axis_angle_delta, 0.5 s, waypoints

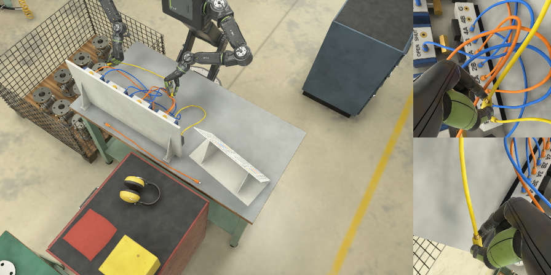R 491 -252 879, 63 -44 -64, 30 90 -32, 4, tips 15 32 124, 16 58 126, 7 45 63, -10 43 56, -22 42 51. L 493 205 930, 59 41 -70, -51 86 6, 3, tips 16 -33 124, 16 -58 126, 7 -45 63, -10 -43 56, -22 -42 51. Base. Camera 1389 955 2550, -42 -24 -88, -54 84 3

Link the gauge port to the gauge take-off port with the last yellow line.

right position: 6.9 0.0 0.7; rotation: -0.47 0.32 0.82 12.2; gripper: 0.0; thumb: 0.2 1.0 -0.3; index: 0.1 -0.9 -0.3; middle: 0.0 0.0 0.1; ring: -0.1 0.0 -0.1; little: 0.0 0.0 0.0
left position: 5.7 -10.5 0.8; rotation: -0.02 0.11 -0.99 14.8; gripper: 0.0; thumb: 0.1 -2.0 -0.7; index: 0.3 2.1 -0.9; ring: 0.0 0.0 0.0; little: 0.0 0.0 0.0
base: 0.0 0.0 0.0
